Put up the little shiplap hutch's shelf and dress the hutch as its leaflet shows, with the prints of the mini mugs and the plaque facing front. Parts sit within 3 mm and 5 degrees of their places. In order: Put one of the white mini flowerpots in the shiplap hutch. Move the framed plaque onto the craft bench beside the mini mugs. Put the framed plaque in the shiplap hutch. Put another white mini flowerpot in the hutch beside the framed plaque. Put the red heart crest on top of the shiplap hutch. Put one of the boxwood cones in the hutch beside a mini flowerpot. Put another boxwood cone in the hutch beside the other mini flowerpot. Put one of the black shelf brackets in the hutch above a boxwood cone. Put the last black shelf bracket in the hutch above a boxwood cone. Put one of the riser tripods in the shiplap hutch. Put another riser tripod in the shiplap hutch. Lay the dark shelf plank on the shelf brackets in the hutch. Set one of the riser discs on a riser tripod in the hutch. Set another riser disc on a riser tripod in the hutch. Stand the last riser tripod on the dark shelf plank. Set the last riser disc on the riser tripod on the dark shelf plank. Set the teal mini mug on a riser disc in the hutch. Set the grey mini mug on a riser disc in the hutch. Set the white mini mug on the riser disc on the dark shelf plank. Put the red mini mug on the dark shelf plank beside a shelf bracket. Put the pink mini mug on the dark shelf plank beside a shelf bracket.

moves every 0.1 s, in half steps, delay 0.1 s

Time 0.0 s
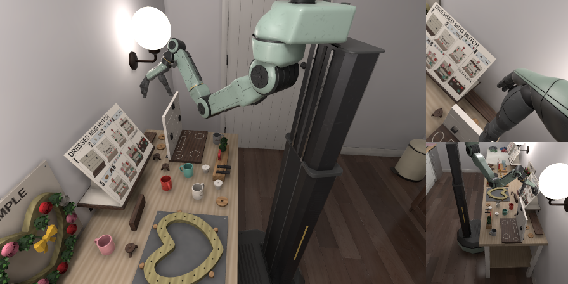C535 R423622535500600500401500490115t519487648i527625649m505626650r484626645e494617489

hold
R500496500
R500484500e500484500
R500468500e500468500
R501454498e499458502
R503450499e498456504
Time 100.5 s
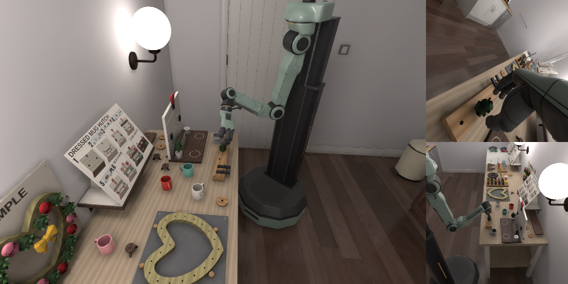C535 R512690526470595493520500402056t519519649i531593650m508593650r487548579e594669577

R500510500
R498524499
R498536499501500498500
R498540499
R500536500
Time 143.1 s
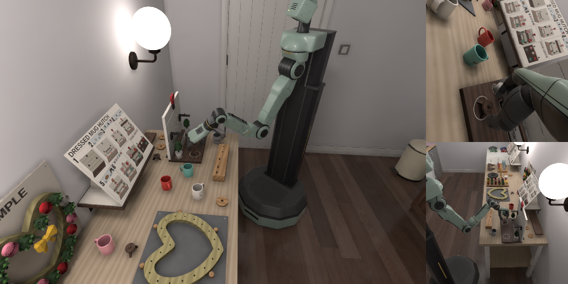C535 R470703526478592533415498447031t519521649i519591650m508553589r487548579e572695560

R557476451501464498500
R571474444501464498500
R581476438499464497500
R585478438498468499500
R586480440498470499500
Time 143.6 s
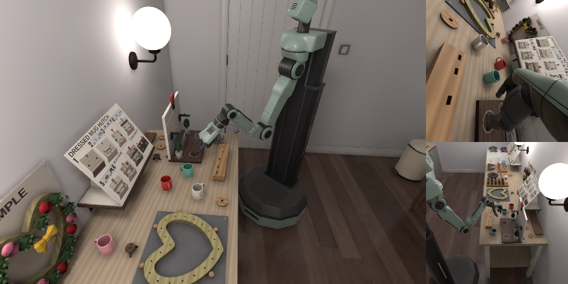C535 R488696511468592524438499422031t519521649i520590650m507553590r487548579e579697559

R590482442499472497500
R591480445501472498500
R592482447501474498500
R594484448499476497500
R596484449499476497500
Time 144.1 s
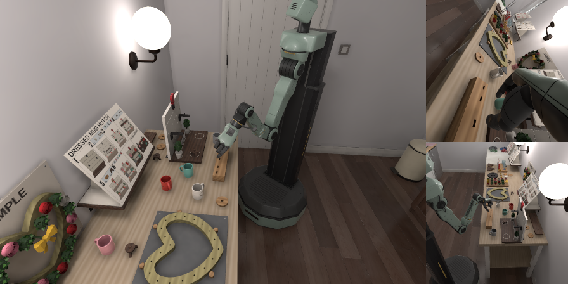C535 R511691496462591516459499409031t519521649i520590650m507553590r487548579e585699558

R597484452499474497500
R598486454499474497500
R599486457501476498500
R600486459501476498500
R601486462499476497500
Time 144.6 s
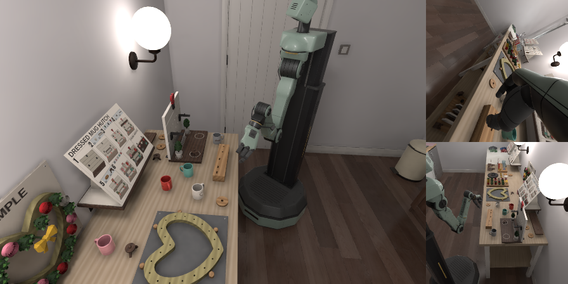C535 R540686481460591505484499401031t519521649i520590650m507553590r487548579e593700554

R601488462499476497500
R602488465499476497500
R603488467501474498500
R604488470501474498500
R605490473499474497500
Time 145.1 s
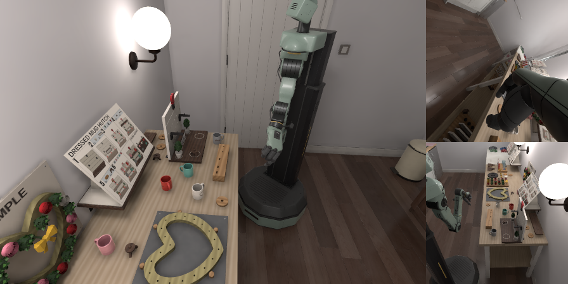C535 R566683472459591497506499400031t519521649i520590650m507553590r487548579e599699551

R606490475500472496500
R604492479502470496500
R603494481501468498500
R604496483499466497500
R600498488499464497500
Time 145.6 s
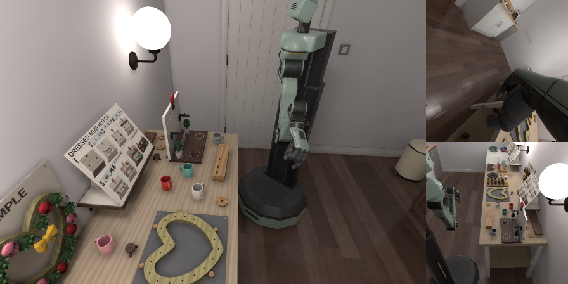C535 R595681465462592486533499406031t519521649i520590650m507553590r487548579e606699547

R587502491499462497500
R571508495499464497500
R547510497501468498500
R529510500501472498500
R513510499499480497500
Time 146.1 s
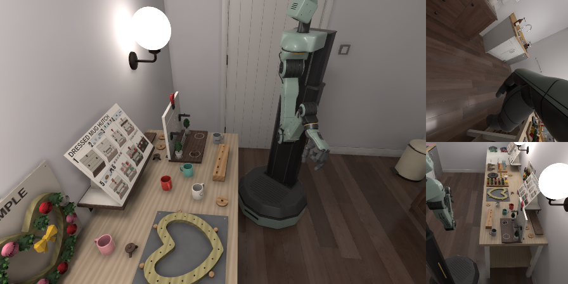C535 R617682463469591474562499422031t519521649i520590650m507553590r487548579e610699546

R504508500499488497500
R502504501501494498500
hold
hold
hold
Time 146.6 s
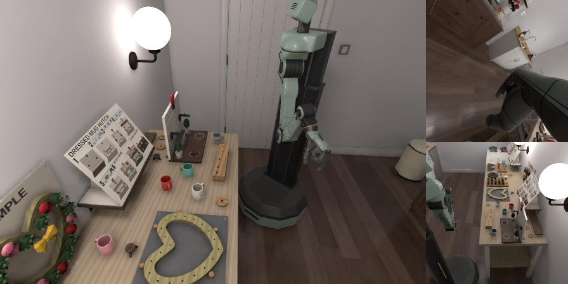C535 R619683463473592471571498429031t519521649i520590650m507553590r487548579e610699548

B499500498
B494500492
B488500484
R501498503 B482500477
B476501469
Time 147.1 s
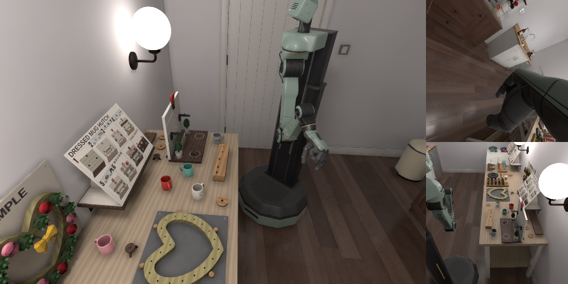C535 R616683466472592473567498426031t519521649i520590650m507553590r487548579e611699552

R499498502 B470501462
B466501457
B462502451
R500500500 B458502444
B455502442
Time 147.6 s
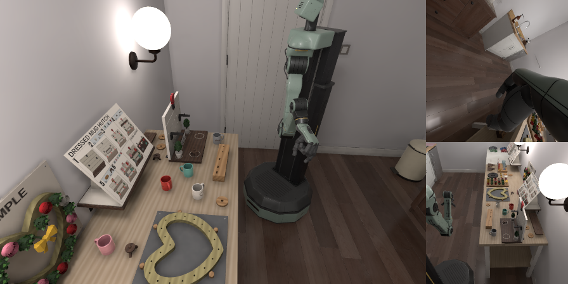C535 R608683483467592478552498415031t519521649i520590650m507553590r487548579e618699568

B453503438
B452503435
B452503436
R500500500 B452503437
B453503439
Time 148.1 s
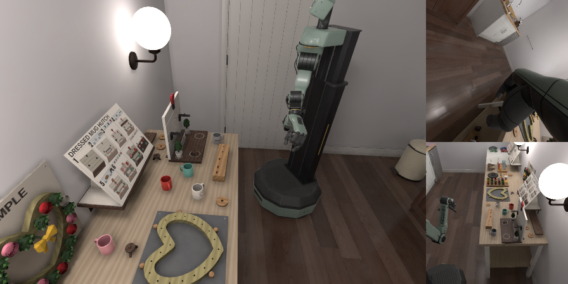C535 R601683507463592487530498405031t519521649i520590650m507553590r487548579e633699587

B455502442
B458502445
B462502448
B466502454
B470502461
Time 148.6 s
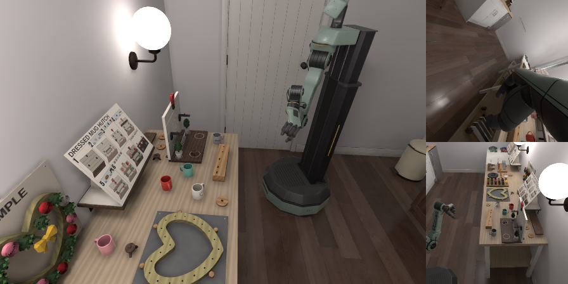C535 R601683526461592494511498401031t519521649i520590650m507553590r487548579e645699597

B476501469
R501500498 B482501477
B488501484
B494501491
B501501494
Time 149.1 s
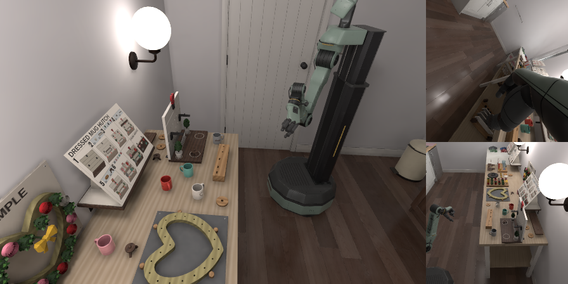C535 R603683536460592498501498400031t519521649i520590650m507553590r487548579e655699603

B508500490
R498502499 B515500482
B523500474
B530499465
R495500502 B536499457
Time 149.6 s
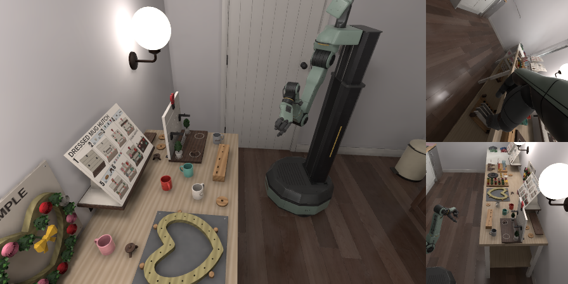C535 R591683540460592500496498400031t519521649i520590650m507553590r487548579e648699605

B542498454
B547498449
B552497445
B556497441
B558496439
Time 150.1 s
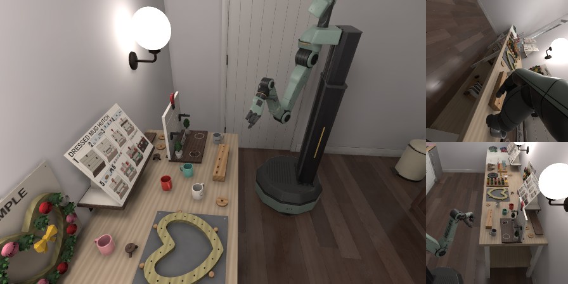C535 R550683564461592508477498403031t519521649i520590650m507553590r487548579e621699615

B560496436
B562496437
B562496438
B561496438
B559496441
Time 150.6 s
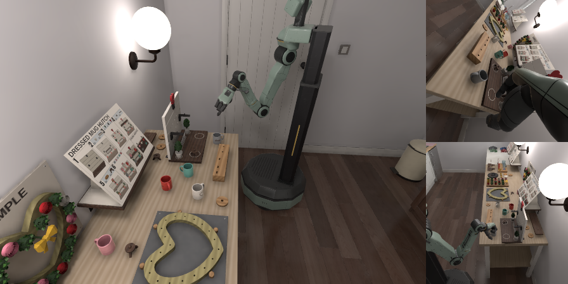C535 R505683605464592517455498411031t519521649i520590650m507553590r487548579e586699637

B556496445
B553497449
B548497454
B543497457
B537498464
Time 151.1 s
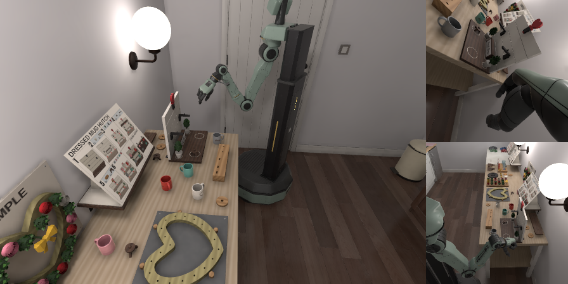C535 R474683651469592524436498423031t519521649i520590650m507553590r487548579e557699668

B531498472
B524498478
R502500496 B516499486
B508499493
B504499498
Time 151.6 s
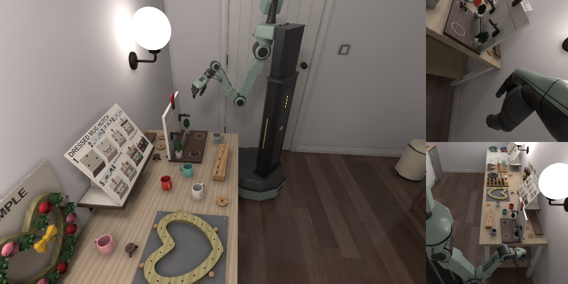C535 R465684669471592526430498428031t519521649i520590650m507553590r487548579e550699679

B506499503
B512499510
B518499518
B525500526
R499500497500498500500 B531500534
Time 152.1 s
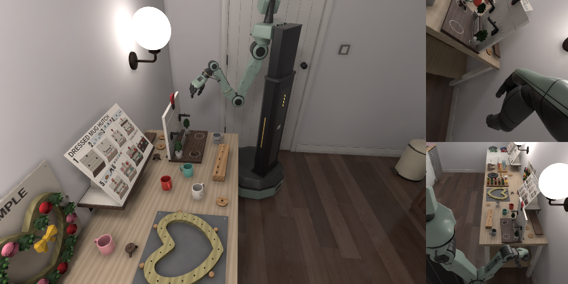C535 R460683669470592526432498426031t519521649i520590650m507553590r487548579e546699682

B537501540
B542501545
B547502549
B552502554
B556503557
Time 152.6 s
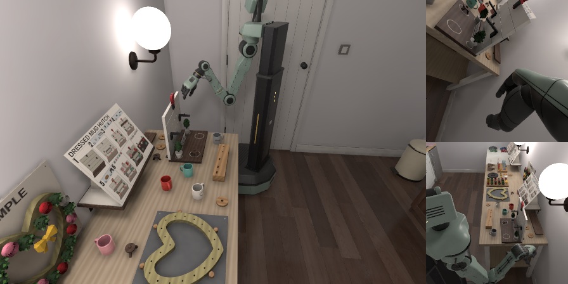C535 R444683663466592520445498417031t519521649i520590650m507553590r487548579e528699689

B558504559
B560504560
R501500498 B562504560
B563505560
B563505560
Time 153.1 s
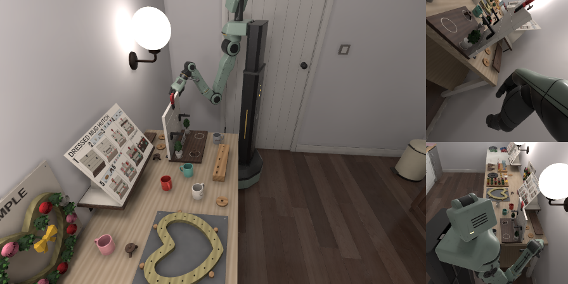C535 R420683648462592512467498406031t519521649i520590650m507553590r487548579e492699693

B562504557
B561504555
B559504554
B556504551
B553504547
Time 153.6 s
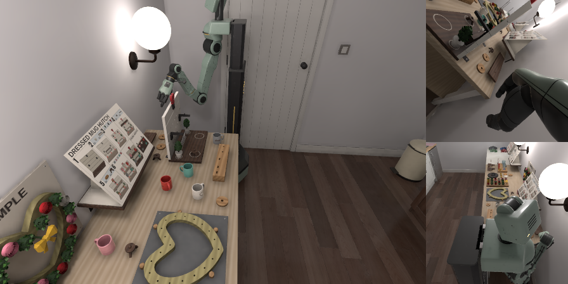C535 R402683631461592503489498401031t519521649i520590650m507553590r487548579e463699690

B549503542
B544503537
B539502533
B533502528
B527502524
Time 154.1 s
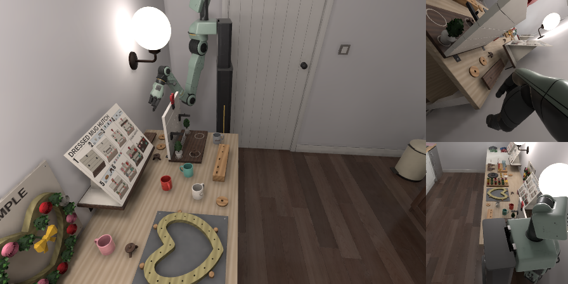C535 R391683616461592497504498400031t519521649i520590650m507553590r487548579e442699685

B521502518
R499498502 B515501511
B508501505
hold
hold
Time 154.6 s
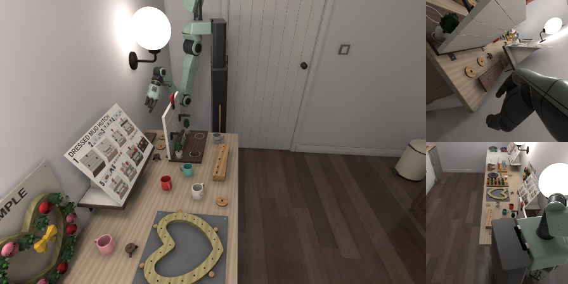C535 R387683613461592496507498400031t519521649i520590650m507553590r487548579e436699683

hold
hold
hold
hold
R502500501
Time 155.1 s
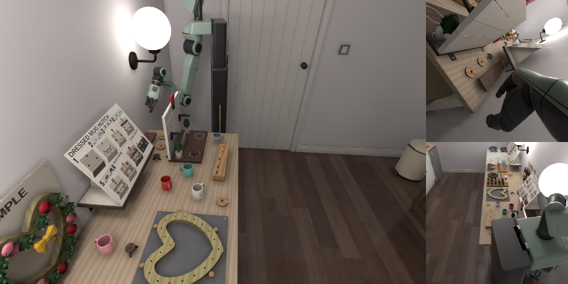C535 R388683612461592495508498400031t519521649i520590650m507553590r487548579e436699683

hold
hold
hold
R503504488500496500500t500498500i500502500 B500500500
R506508472500490500500
R511514452500484500500
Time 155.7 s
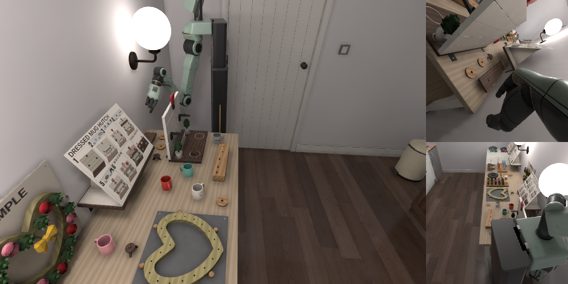C535 R388684611461592495509498400032t519521649i520591650m507553590r487548579e436699682

R516520435500480500500
R519524423500476500500
R521526415500472500500
R523524411500472500500
R523524411500472500500
